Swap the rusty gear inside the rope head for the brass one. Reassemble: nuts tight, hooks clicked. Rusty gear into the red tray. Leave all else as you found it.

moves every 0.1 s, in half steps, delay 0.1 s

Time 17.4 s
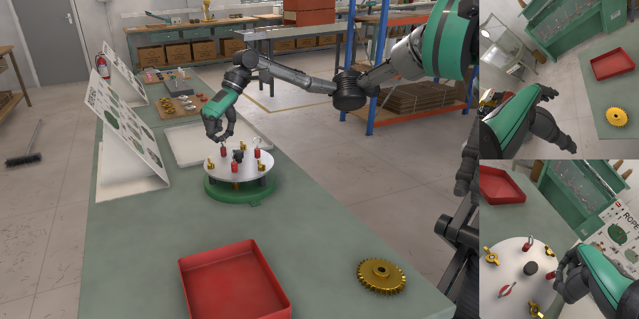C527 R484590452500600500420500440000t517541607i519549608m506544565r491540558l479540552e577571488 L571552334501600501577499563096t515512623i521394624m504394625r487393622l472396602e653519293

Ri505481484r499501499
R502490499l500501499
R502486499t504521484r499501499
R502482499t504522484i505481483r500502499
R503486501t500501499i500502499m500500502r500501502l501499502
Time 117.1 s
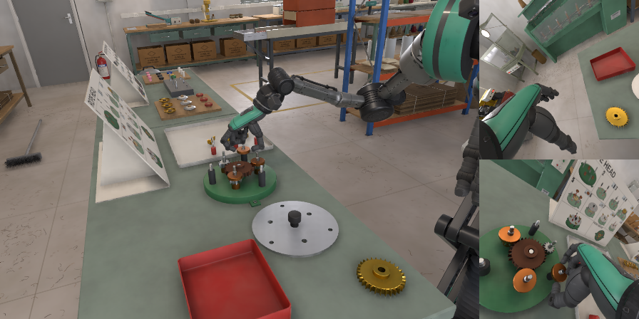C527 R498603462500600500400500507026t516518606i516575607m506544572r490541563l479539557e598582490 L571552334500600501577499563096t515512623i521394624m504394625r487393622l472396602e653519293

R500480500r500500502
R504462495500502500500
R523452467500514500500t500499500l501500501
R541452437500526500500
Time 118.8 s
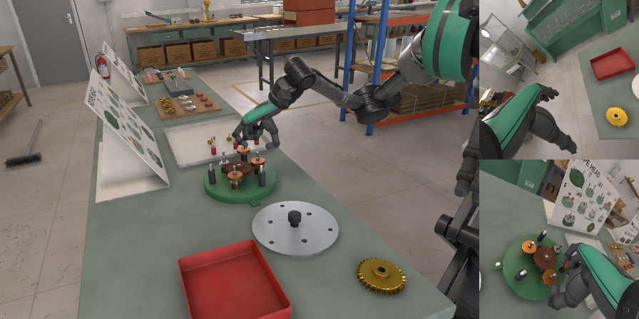C527 R508596448500600500404500529029t516516607i516577607m506544574r490540566l479539559e594582487 L571552334500600501577499563096t515512623i521394624m504394625r487393622l472396602e653519293

R500540500
R500526500
R500516500
R500508500
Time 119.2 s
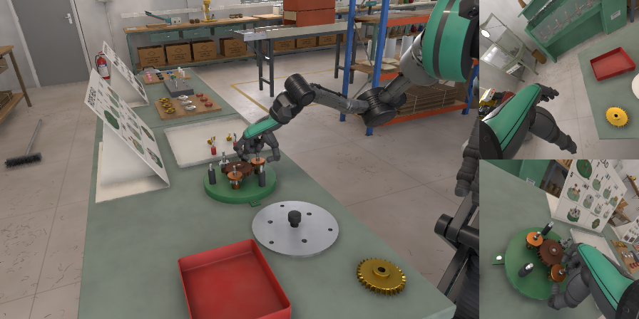C527 R508605448500600500404500529029t516516607i516577607m506544574r490540566l479539559e598584487 L571552334500600501577499563096t515512623i521394624m504394625r487393622l472396602e653519293

hold
hold
Rt500502500i500498501
Rt501508500i501492501
Rt501512500i501489501
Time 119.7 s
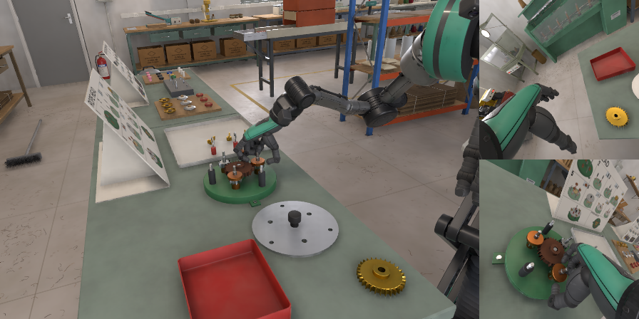C527 R508606448500600500404500529028t516517607i517576607m506544574r490540566l479539559e598585487 L572552334500600501577499563096t515512623i521394624m504394625r487393622l472396602e653519293

Rt501504500i499500500
Rt500502499i500499499m500500499r500501498l500500499
Rt500505497i501495497m500500497r500500497l500500497
Rt500507497i501491497r500500497
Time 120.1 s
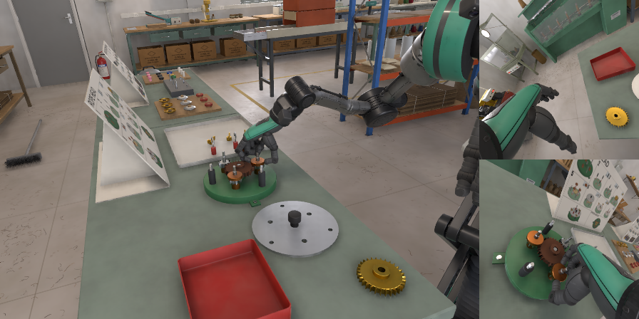C527 R508606448500600500404500529021t517523607i517573608m506544574r490540566l479539559e599585487 L572552334500600501577499563096t515512623i521394624m504394625r487393622l472396602e653519293

Rm500500497r500500497l501500497
Rt501509498i502491498m500500497r500500497
Rm500500497r500500497l500500498
Rm500500497r500500497l500500498
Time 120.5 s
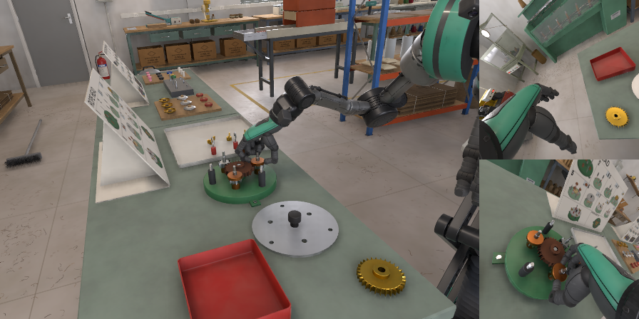C527 R508606448500600500404500529019t517523606i517571607m506544569r490540561l479540555e598585487 L571552334500600501577499563096t515512623i521394624m504394625r487393622l472396602e653519293

Ri501491497m500500497l500500498
R500494500m500500497r500501497l500501498
R500486500
R500474500m500500497l500501498
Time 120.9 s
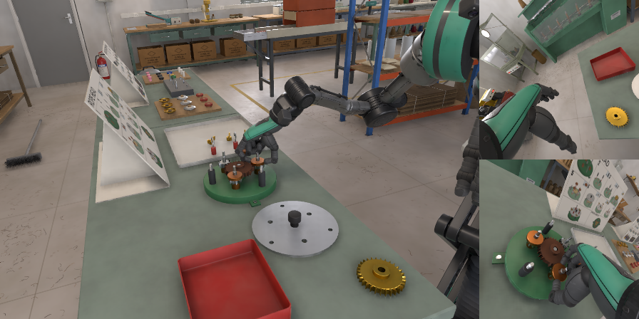C527 R508605448500600500404500529019t517523607i517571607m506544566r490540558l479540553e598584487 L571552334500600501577499563096t515512623i521394624m504394625r487393622l472396602e653519293

R500464500m500501498r499501499
R500454500
R500448500
R502456495500488500500m500501499r500501499l500501500e482486510
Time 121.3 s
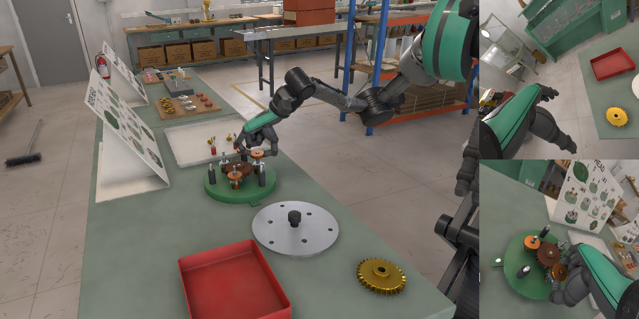C527 R508599448500600500404500529019t517523607i517571607m506545563r490541557l478541551e596584487 L571552334500600501577499563096t515512623i521394624m504394625r487393622l472396602e653519293

R502474487500474500500
R505488479500466500500
R506494474500468500500
R507498467500468500500
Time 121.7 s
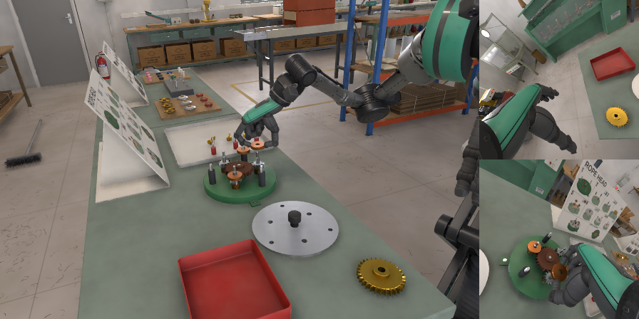C527 R508593445500600500401500514020t517523607i517571607m506546562r490542556l478542551e594581489 L571552334500600501577499563096t515512623i521394624m504394625r487393622l472396602e653519293

R507502462500470500500
R508504459500470500500
R506504460500470500500
R506504465500470500500
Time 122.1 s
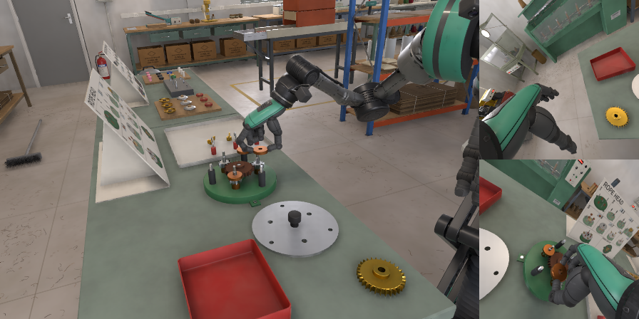C527 R509593438500600500400500493020t517523607i517571607m506546562r490542556l478542551e593581489 L571552334500600501577499563096t515512623i521394624m504394625r487393622l472396602e653519293

R505504468498470501500
R505504475498470501500
R505504484500470500500
R499508494500478500500
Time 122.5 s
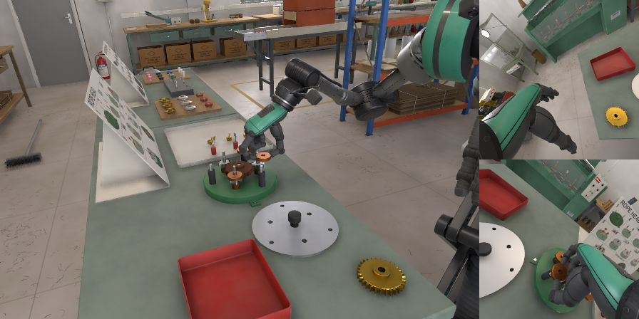C527 R510594431500600500404500471020t517523607i517571607m506546562r490542556l478542551e592580490 L571552334500600501577499563096t515512623i521394624m504394625r487393622l472396602e653519293

R491514500
R488514504
R493510504
hold
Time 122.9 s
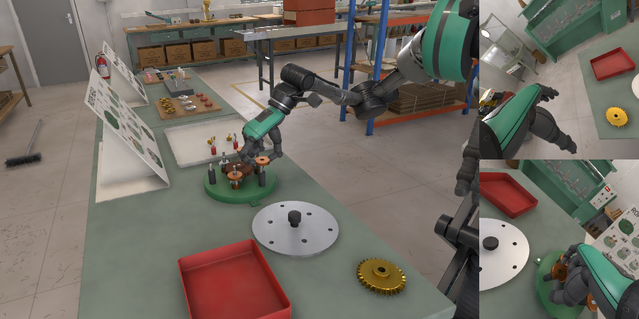C527 R509597431500600500408500462020t517523607i517571607m506546562r490542556l478542551e592580490 L571552334500600501577499563096t515512623i521394624m504394625r487393622l472396602e653519293

hold
hold
R499504503
R497508504
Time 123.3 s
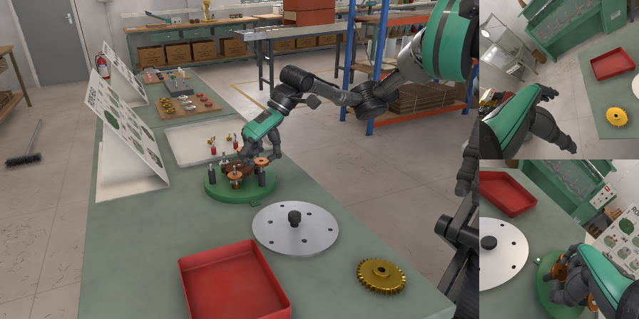C527 R509598431500600500407500462020t517523607i517571607m506546562r490542556l478542551e593580490 L571552334500600501577499563096t515512623i521394624m504394625r487393622l472396602e653519293

R497514504
R499516503
R501520502
R500522500
